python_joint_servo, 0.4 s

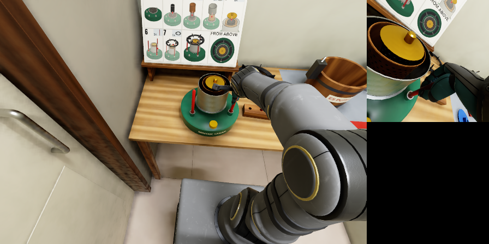R joints 21 -3 27 125 -32 27 52, 468 12 865, 1 1 -100, 94 -35 1, 10, tips 12 24 105, 17 45 104, 4 48 105. Torso joints 404. Base. Head 6 56. Camera 10 166 1364, 55 6 -83, 10 -99 0
arm.servo_j([0.360, -0.050, 0.466, 2.175, -0.562, 0.475, 0.913])
arm.gripper.move(0.010)
arm.move_thumb(0.012, 0.024, 0.105)
arm.move_index(0.017, 0.045, 0.104)
arm.move_middle(0.004, 0.048, 0.105)
torso.move(0.404)
base.move(0.000, 0.000, 0.000)
head.move(0.103, 0.983)

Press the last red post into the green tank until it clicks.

arm.servo_j([0.331, -0.153, 0.406, 2.002, -0.323, 0.707, 0.659])
arm.gripper.move(0.026)
arm.move_thumb(0.012, 0.019, 0.104)
arm.move_index(0.018, 0.058, 0.105)
arm.move_middle(0.004, 0.058, 0.106)
base.move(0.000, 0.000, -0.001)
head.move(0.104, 0.983)
